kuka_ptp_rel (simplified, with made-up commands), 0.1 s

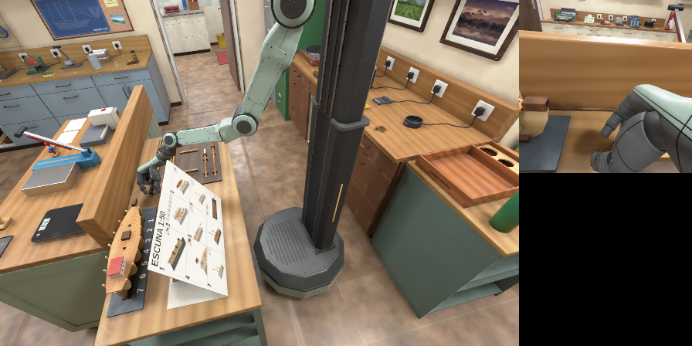R joints 22 19 61 34 -44 -6, 709 -109 43, 19 46 -87, 93 -38 0, 15, tips 20 32 149, 21 80 150, 8 52 90, -14 48 80. Torso joints 782. Base. Camera 373 736 796, -15 -72 -68, -96 27 -7

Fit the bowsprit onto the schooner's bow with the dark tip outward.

PTP_REL {A1 0.07, A2 0.40, A3 -1.75, A4 0.91, A5 1.07, A6 -1.24}
GRIP(14.4)
